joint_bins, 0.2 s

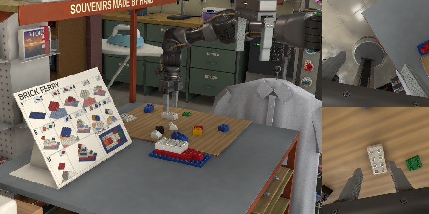R joints 87 70 -123 39 -64 27 -61, 370 -790 62, 1 1 -100, -80 -60 -1, 51. L joints 155 -7 -136 95 -25 60 -159, 458 5 447, 0 0 -100, 0 -100 0, 110. Torso joints 777. Base. Camera 992 965 639, -30 -91 -30, -95 30 3

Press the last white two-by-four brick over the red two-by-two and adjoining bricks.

125 124 125 120 129 135 126 119 128 128 128 128 128 128 128 255 128 128 128 128
